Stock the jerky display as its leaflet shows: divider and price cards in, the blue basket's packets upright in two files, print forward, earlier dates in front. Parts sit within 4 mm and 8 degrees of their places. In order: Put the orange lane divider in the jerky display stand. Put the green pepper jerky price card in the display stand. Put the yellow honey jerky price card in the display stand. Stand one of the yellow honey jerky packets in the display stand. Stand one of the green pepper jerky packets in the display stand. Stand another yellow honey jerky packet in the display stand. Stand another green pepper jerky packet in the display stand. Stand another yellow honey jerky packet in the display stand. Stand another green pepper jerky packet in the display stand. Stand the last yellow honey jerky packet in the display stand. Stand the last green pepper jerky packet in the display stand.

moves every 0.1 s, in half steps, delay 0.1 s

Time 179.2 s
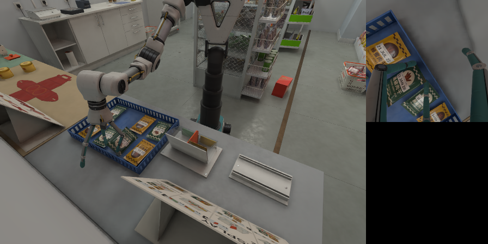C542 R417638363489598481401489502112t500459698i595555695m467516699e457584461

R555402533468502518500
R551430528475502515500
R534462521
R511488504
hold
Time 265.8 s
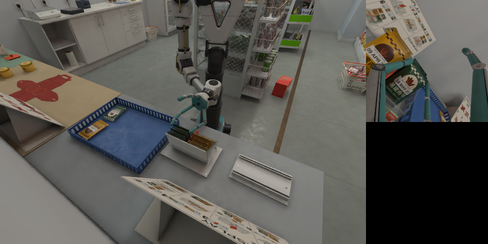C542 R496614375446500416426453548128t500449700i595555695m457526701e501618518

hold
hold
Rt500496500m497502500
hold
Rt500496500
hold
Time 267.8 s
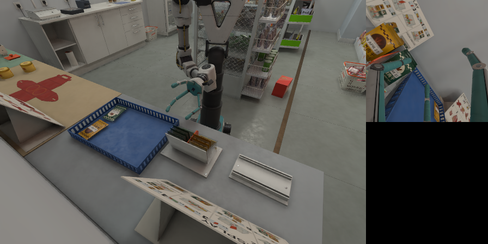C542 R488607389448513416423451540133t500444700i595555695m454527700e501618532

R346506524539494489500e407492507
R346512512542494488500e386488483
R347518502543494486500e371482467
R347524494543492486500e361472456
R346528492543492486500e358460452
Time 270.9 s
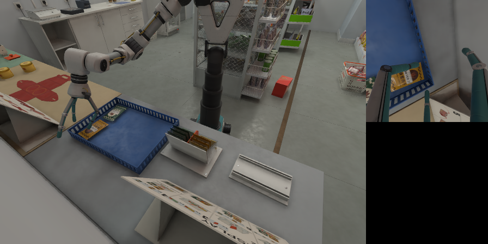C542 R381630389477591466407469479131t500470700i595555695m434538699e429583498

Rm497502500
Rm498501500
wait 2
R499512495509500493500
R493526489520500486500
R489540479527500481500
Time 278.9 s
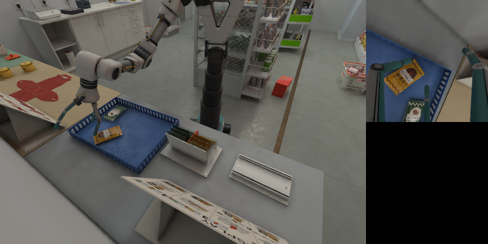C542 R388630387467593482419482555134t500445699i595555695m451528699e443590483

R478548489516500470500
R486542492513500475500
R493538496508500484500
R498534499
R501534503e499494495
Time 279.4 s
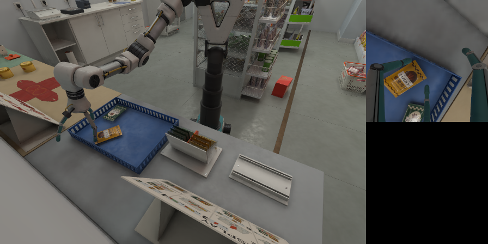C542 R386641386485598492416492554135t500445699i595555695m451528699e442581472

R502534501e500498500
R502532504
R503522502
hold
hold
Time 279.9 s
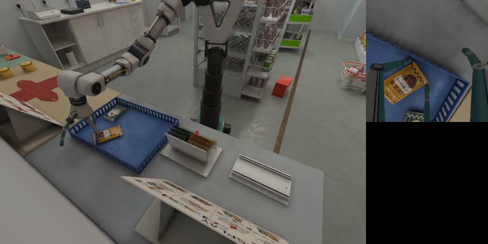C542 R386648386485599492416492554135t500445699i595555695m451528699e442582472

hold
Rt500506500m510494500
Rm511494500
Rm510494500
Rt500505500m510494500
Rt500508500m510492499
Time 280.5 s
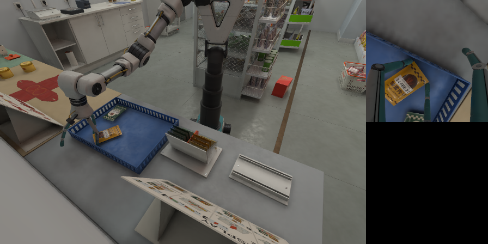C542 R386648386485598491416492554127t500448699i595555695m459525700e442582472

Rt500510500m510490499
Rt500512500m508488499
Rt500512499m507485498
Rt500512499m507485499
hold
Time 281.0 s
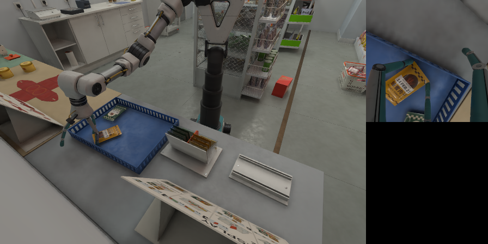C542 R386648386485598491416492554125t500450700i595555695m460525700e442582472

hold
R507482504492496509500
R511468509482492517500
R518454513474488528500
R522446518468486534500
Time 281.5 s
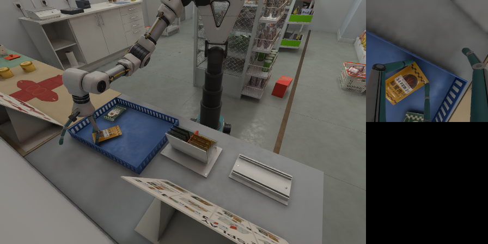C542 R386645386479597485415490552126t500450700i595555695m458525700e442585476

R526442518464484537500
R531442523460482539500
R539438528457480544500
R545438534452480548500e521544652
R555440537450478552500
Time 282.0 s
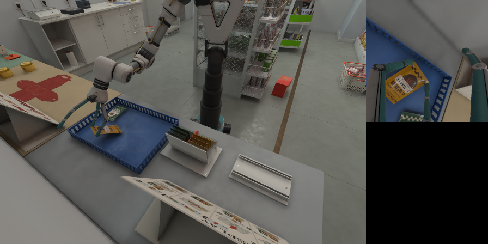C542 R390632389457579456414478546126t500450700i595555695m458525700e444598502

R560444540449478551500
R569438544452478548500
R576428544456482546500e578530619
R589410542463484538500
R601400537469488533500
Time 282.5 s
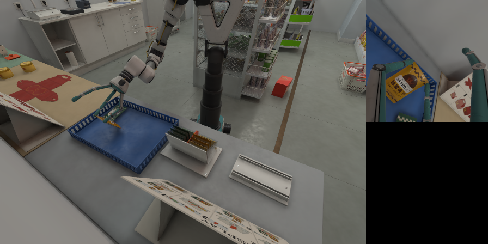C542 R403616395444540427417464543126t500450700i595555695m458525700e455606533

R616404528477490523500e574522547
R632420517482494517500e577526523
R647438504488496512500e581528504
R657452499492496509500e590530491
R659456495493496508500e596528483
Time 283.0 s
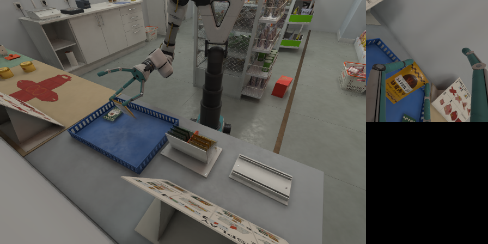C542 R430597399445521419420458544126t500450700i595555695m458525700e471611543

R662458495493498508500e598526480
R661460489494498506500e597520474
R658464481494498506500e596516469
R654472469494496506500e593512458
R651482455494496506500e589510449
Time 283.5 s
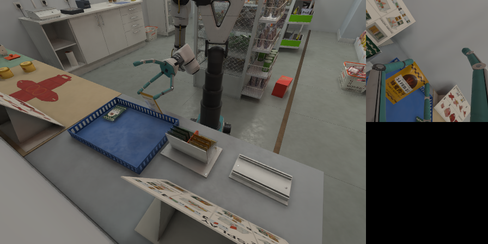C542 R464588397445515418422456544126t500450700i595555695m458525700e493616537

R646492439e584506434
R642498422495498504500e577500423
R641504412e572496415
R640506411496496502500e548494405
R633506414496496502500e529492401
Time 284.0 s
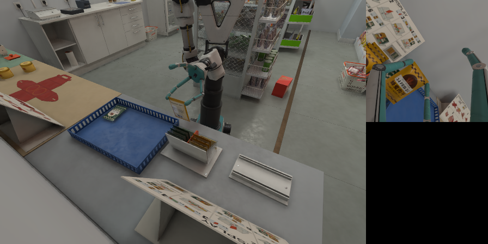C542 R495588382445511417423455545126t500450700i595555695m458525700e512617522

R623506420e512490398
R600506434498498503500e503488409
R577504450e503488432
R544500473
hold
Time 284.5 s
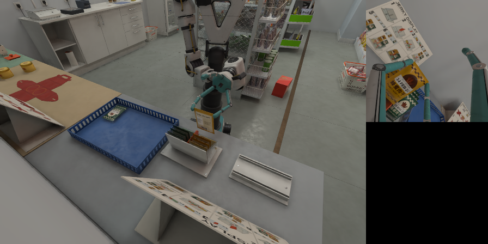C542 R517589367446508416423454545126t500450700i595555695m458525700e517615502

hold
R503498502500498500500
hold
R502502501
R502520501501500503500
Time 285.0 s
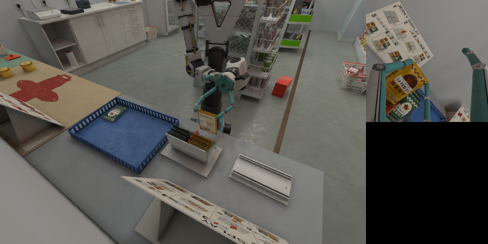C542 R519589366447508416423455545126t500450700i595555695m458525700e517615500

R502544501500502507500
R503576502498502508500
R504596500493500508500
R503604499491500507500
R499594497491500507500
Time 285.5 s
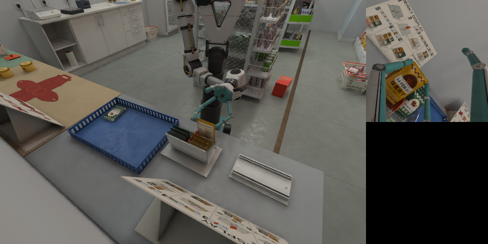C542 R519602366446504416425452546126t500450700i595555695m458525700e514615501

R499562497
R501530498496498502500
hold
hold
hold
